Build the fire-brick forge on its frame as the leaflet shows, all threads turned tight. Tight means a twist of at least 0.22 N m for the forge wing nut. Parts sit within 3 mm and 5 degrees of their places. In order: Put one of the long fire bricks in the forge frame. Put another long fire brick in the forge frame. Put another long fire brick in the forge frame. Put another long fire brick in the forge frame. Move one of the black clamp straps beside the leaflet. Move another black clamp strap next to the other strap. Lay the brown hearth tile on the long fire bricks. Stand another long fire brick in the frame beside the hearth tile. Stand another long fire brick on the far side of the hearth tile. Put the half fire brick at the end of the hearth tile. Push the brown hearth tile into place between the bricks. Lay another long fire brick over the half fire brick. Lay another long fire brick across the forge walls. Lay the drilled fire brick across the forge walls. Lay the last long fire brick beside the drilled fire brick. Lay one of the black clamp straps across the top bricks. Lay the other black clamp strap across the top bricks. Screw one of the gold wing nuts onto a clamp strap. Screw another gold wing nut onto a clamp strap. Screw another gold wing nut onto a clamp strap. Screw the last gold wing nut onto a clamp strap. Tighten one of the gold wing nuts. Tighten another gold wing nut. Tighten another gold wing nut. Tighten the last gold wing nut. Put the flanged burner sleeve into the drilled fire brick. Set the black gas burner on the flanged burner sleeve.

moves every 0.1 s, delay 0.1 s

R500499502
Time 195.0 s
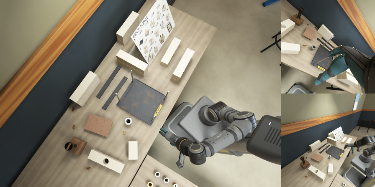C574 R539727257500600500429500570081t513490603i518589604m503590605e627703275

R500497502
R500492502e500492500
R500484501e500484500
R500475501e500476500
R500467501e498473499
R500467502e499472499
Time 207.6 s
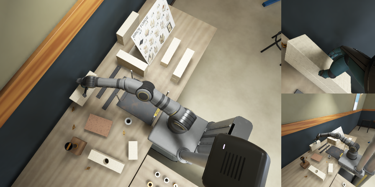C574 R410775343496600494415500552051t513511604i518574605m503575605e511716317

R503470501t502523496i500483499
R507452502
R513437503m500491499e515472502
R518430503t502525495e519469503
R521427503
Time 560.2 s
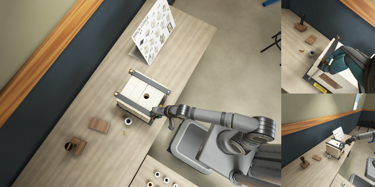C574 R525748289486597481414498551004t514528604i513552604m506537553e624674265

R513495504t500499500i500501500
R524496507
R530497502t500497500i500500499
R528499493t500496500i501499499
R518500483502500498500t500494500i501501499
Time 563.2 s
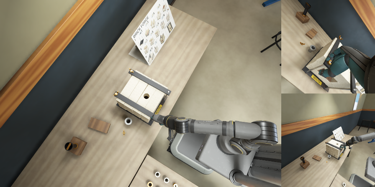C574 R527747282500600500414500551023t513513605i513560605m505536562e624673261

R501501522i500506501
R509500521i500507501
R516500516i499506500
R520500511i499505500
R516500504
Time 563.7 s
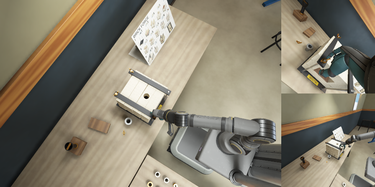C574 R528747289500600500413500550027t513513605i514568605m505536562e624673263

R510500499i498500500
R504499497i498498500
Ri498496500
Ri499495500
Ri500494500
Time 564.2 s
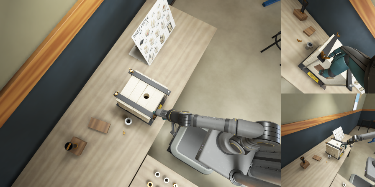C574 R531747289500600500414500550029t513513605i512572605m505536562e627672260

Ri501493500
Ri501493499
R501500500i501493499
R505500494
R511500485i501495500
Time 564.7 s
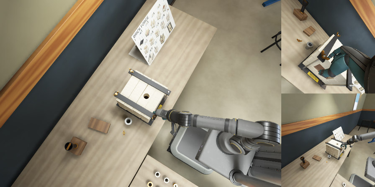C574 R532747289500600500414500550026t513513605i512567605m505536562e627672260

R509499479
R501499477i501495500
R490499481
R481500487
R478501496
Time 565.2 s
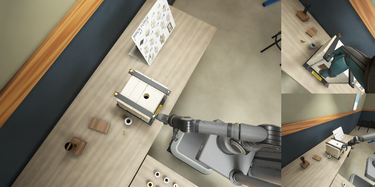C574 R532747282500600500414500551024t513513605i512563605m505536562e628672257

R477501504i501501500
R482501513i501503501
R488501519i501505501e491505517
R497500522i500507501
R506500522i500507500
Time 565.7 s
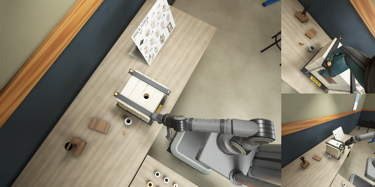C574 R526747283500600500414500550023t513513605i514561605m505536562e623674263

R514500518i499507500
R519500513
R522500505
R522500498
R518500490
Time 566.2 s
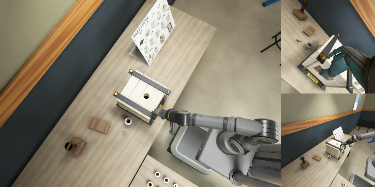C574 R531747289500600500413500550028t513513605i514572606m505536562e626673263

R512500484i499496500
R504499480i499494500
R496499479i499492500
R487500482i500491500
R481500487i502492500
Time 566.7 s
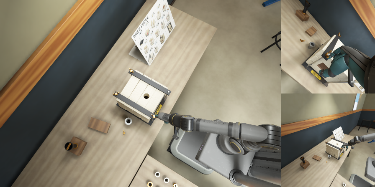C574 R534747283500600500414500551028t513513605i511570605m505536562e629671257

R477500494i502493500
R477500501
R480501510i502500500
R486501517i501504500
R495501522i501506500
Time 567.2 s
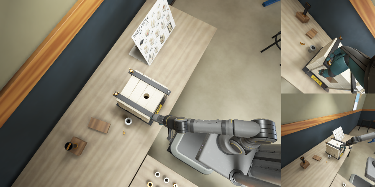C574 R526747282500600500414500550022t513513605i513559605m505536562e624673263

R504501522i500508500
R512500520i499509501
R518500515i498509501
R522500509500501500500i498508500
R523500502
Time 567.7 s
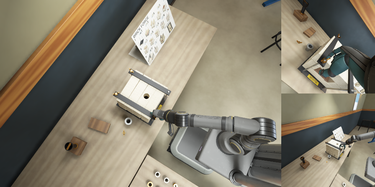C574 R529747289500600500413500550028t513513605i514570606m505536562e624673264

R517500496i498499500
R509500494i498494500
Ri498490500
R501500497i498487500
Ri499485500
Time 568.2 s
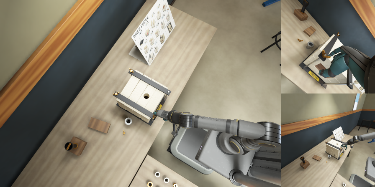C574 R533748288500600500414500550031t512513605i512577605m505536562e628672260

Ri500484500
Ri502483500
Ri502483500
Ri503483499
Ri503483499
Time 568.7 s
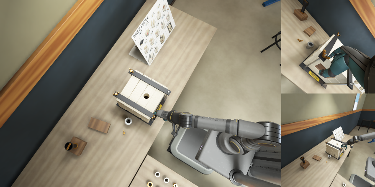C574 R533748288500600500414500551029t512513605i511572605m505536562e628672260

Ri503483499
R502499499t500502500i501494500
R501498500i501496500
R498495501t500506499i501493499m500500498
R492490500500499500500t501509498i502488499m500500497
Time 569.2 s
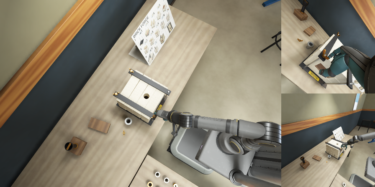C574 R533747288500600500414500551026t513514605i512570605m505536562e628672260

R485489496500498500500t501509498
R470499490500497500500t500509499i501488499m500500497
R458514484500495500500t500507499i501490498m500500497
R447527482500495500500t499493502i499503501m500500503
R442534478499494501500t499491501
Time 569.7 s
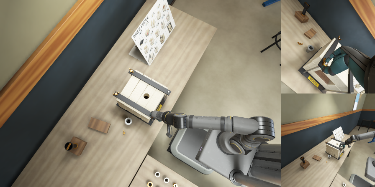C574 R524746287501600501413500549003t513526603i514548601m506536558e623674265

R433542466499492501500
R493504498501501499500t500501500i497524508 B500500500
R494502496t500503500i496529509
Ri496534509
R493503495500499500500t500501500i496538508
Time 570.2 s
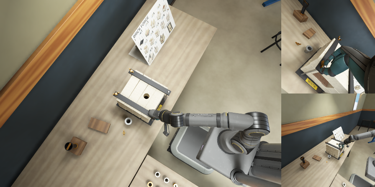C574 R522747288501600502413500549005t512520604i516538598m506536562e619676269

Ri496542506
R492504496i496545504
R492504496i497547503
R493504497i497549502
R493503498i497550501
